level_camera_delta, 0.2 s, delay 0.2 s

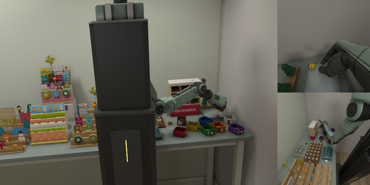R 498 714 1689, 14 77 62, 94 9 -33, 0, tips 20 42 149, 22 69 150, 8 52 89, -13 48 79. Base. Camera 781, -2 33 94, 100 5 0

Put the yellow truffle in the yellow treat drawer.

R518503516504500498501t500500500i499502501m500500500r500500500 B500500500
